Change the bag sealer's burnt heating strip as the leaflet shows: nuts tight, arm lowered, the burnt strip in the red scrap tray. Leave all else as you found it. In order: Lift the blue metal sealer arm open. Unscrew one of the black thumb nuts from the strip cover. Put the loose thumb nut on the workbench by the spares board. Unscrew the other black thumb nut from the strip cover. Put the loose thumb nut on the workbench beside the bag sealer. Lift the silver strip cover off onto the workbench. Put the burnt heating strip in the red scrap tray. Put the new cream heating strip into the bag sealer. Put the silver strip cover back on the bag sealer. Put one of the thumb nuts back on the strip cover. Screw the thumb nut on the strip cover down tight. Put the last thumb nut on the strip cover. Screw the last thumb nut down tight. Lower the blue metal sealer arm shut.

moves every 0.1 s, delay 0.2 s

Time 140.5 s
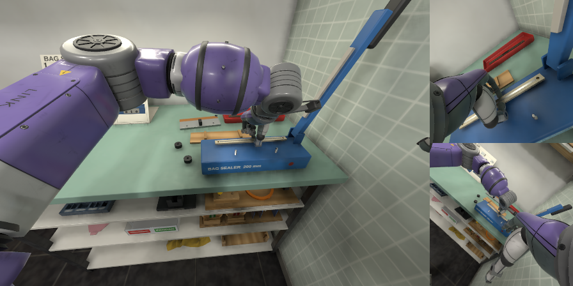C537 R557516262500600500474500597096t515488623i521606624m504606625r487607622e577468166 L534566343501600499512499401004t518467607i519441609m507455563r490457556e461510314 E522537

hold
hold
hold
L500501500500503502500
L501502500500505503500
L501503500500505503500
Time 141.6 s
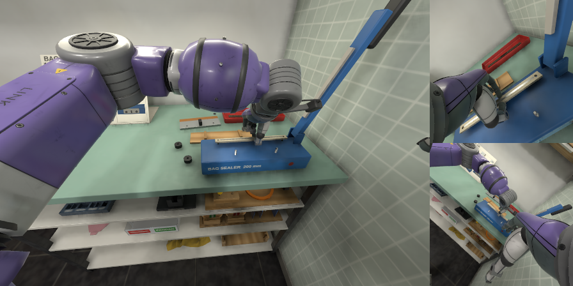C537 R557516262500600500474500597096t515488623i521606624m504606625r487607622e577468166 L534565343498600500505500400004t519467607i519441609m507455563r490457556e460510314 E522537

L500505500
hold
hold
L500501500t500494497i501506496
Lt500498499i500502499
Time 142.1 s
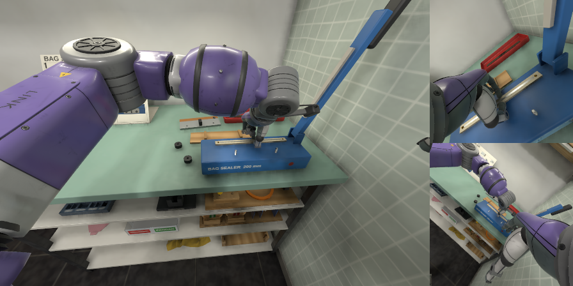C537 R557516262500600500474500597096t515488623i521606624m504606625r487607622e577468166 L534568343498600500505500400004t519467607i519441609m507455563r490457556e460511314 E522537

Lt500501500i500499500
Lt500502500
Lt500503500i500498500
L500499500t500503500i500497500
L500490500t499506500i499492500m500500502r500501502
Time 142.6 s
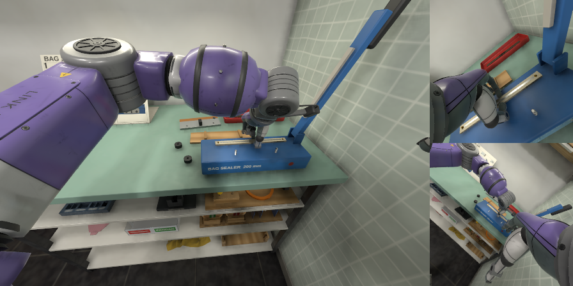C537 R557516262500600500474500597096t515488623i521606624m504606625r487607622e577468166 L534568343498600500505500400006t519469607i519440608m507455563r490457556e460511314 E522537

L499478501i499491500m500501506r500501505e499485496
L495466505t499502500i499495500r500501505
L489460512500499500500m500500506r500501506
L478471523500498500500m500500506r500501505
L468488534500497500500r500501504
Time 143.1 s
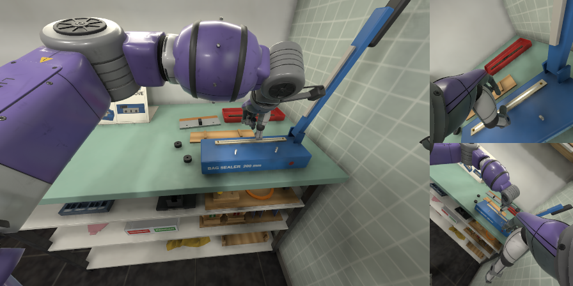C537 R557515261500600500474500597096t515488623i521606624m504606625r487607622e577468166 L532557344499600500505500400016t518475607i518431608m507456568r490458561e459506313 E522537

L462498539500497500500e474504501
L461499541500497500500i499500500r500500501e475504500
L461500541500497500500e477504499
L461502541500496499500r500500501
L462500540501496499500
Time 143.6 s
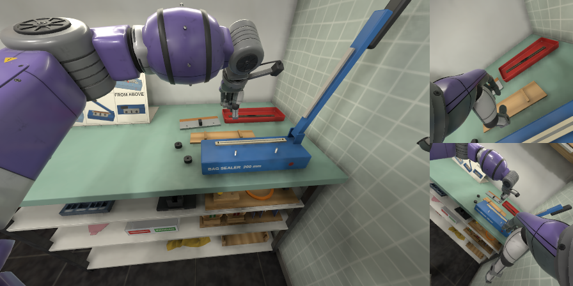C537 R557516262500600500474500597096t515488623i521606624m504606625r487607622e577468166 L515552362499600500510500400015t518474607i517432608m506456574r490460565e448506312 E522537

L461500540501496500500
L462500539501497500500
L462502540500497500500e493506499
L469511533501497499500e496507501
L477521524e497511503
